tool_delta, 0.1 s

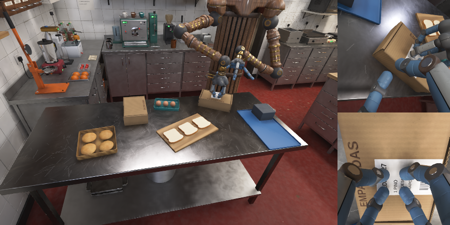R 424 749 1288, 0 100 0, 89 0 45, 31, tips 0 -24 177, 26 0 179, 0 27 179, -25 0 178. L 588 653 1428, -26 57 -78, -18 -82 -54, 14, tips 0 17 179, 144 0 160, 0 -17 179, -146 0 157. Base. Camera 1723, 2 59 81, 100 -4 0

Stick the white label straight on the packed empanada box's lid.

R497496505500500500509t500491504i501499500m498500500r494498503 L500500501500500500501t500500500i503500497m500499500r500500500 B500500500
